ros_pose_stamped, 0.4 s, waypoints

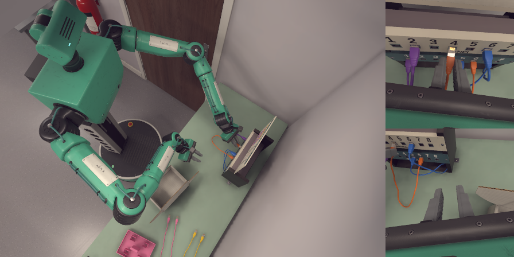R 622 -120 257, 71 -4 -71, -5 -100 0, 23. L 816 42 174, 62 -30 -72, -46 -89 -3, 12. Base. Camera 616 -400 1396, -6 35 -93, 96 27 4
right_pose: {position: {x: 0.6220, y: -0.1203, z: 0.2573}, orientation: {x: 0.924, y: -0.023, z: 0.383, w: 0.011}}
right_gripper: {position: 0.0226}
left_pose: {position: {x: 0.8159, y: 0.0422, z: 0.1740}, orientation: {x: 0.901, y: -0.223, z: 0.364, w: 0.075}}
left_gripper: {position: 0.0125}
base: {forward: 0.0000, left: 0.0000, turn_left: 0.000}

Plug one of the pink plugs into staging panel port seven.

right_pose: {position: {x: 0.6224, y: -0.1204, z: 0.2571}, orientation: {x: 0.924, y: -0.023, z: 0.382, w: 0.011}}
left_pose: {position: {x: 0.8214, y: 0.0355, z: 0.1825}, orientation: {x: 0.939, y: -0.178, z: 0.290, w: 0.051}}
left_gripper: {position: 0.0000}
